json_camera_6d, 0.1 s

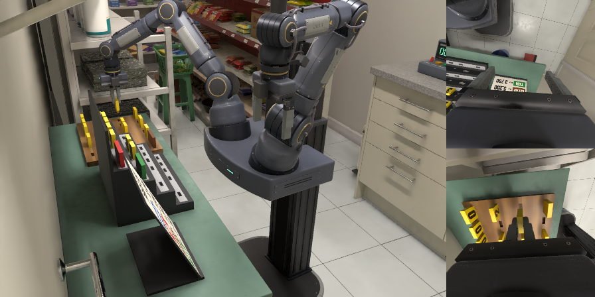R -460 -207 1771, 0 89 45, 92 -18 35, 11. L 115 -58 992, 0 89 45, 49 39 -78, 110. Base. Camera 724, 0 -89 -45
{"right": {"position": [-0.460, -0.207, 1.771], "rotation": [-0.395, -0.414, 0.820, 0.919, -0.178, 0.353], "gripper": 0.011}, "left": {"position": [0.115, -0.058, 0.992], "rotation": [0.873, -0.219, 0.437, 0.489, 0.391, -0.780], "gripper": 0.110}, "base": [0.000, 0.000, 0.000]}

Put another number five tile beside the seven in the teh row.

{"right": {"position": [-0.450, -0.218, 1.733], "rotation": [-0.394, -0.414, 0.821, 0.919, -0.179, 0.351], "gripper": 0.000}, "left": {"position": [0.116, -0.058, 0.992], "rotation": [0.873, -0.219, 0.437, 0.488, 0.392, -0.780], "gripper": 0.110}, "base": [0.000, 0.000, 0.000]}
